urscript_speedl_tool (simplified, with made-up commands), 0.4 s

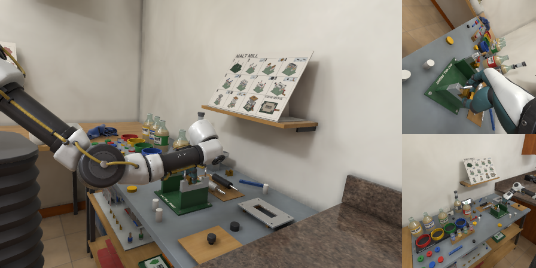R -7 352 844, 24 96 17, -57 0 82, 18, tips 15 29 124, 24 62 125, 6 62 125, -10 43 56, -22 42 50. Base. Camera 471, 2 22 98, 100 -8 0

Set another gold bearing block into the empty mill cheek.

speedl(in_tool([0.007, 0.001, 0.019, 0.00, 0.00, 0.00]), a=5)
rq_move(247)
set_thumb([0.000, 0.000, 0.000])
set_index([0.000, 0.000, 0.000])
set_middle([0.000, 0.000, 0.000])
set_ring([0.000, 0.000, 0.000])
set_little([0.000, 0.000, 0.000])
set_base([0.000, 0.000, 0.000])
